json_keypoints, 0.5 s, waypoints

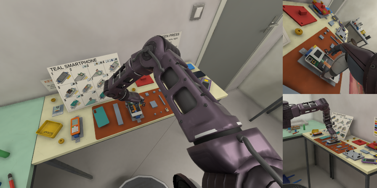R 511 -126 43, 0 0 -100, 2 -100 0, 68, tips 13 -1 104, 20 79 105, 5 79 105, -9 34 51, -18 34 46. Base. Head -20 49. Camera 125 -28 580, 62 -23 -75, -34 -94 0
{"arm": {"points": [511.0, -126.3, 163.0, 509.9, -82.5, 42.9, 511.7, -170.2, 43.0], "thumb": [12.8, -1.1, 104.4], "index": [20.0, 79.1, 105.5], "middle": [5.4, 79.3, 105.1], "ring": [-8.5, 34.3, 50.9], "little": [-18.4, 33.6, 45.9]}, "base": [0.0, 0.0, 0.000], "head": [-0.352, 0.849]}

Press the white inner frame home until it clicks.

{"arm": {"points": [511.3, -125.8, 165.3, 510.2, -82.3, 45.3, 512.0, -169.5, 45.3], "thumb": [12.4, -0.2, 104.4], "index": [20.0, 79.8, 105.4], "middle": [5.3, 79.9, 105.1], "ring": [-8.5, 33.6, 55.8], "little": [-18.0, 33.4, 49.6]}, "base": [0.0, -0.1, 0.000]}
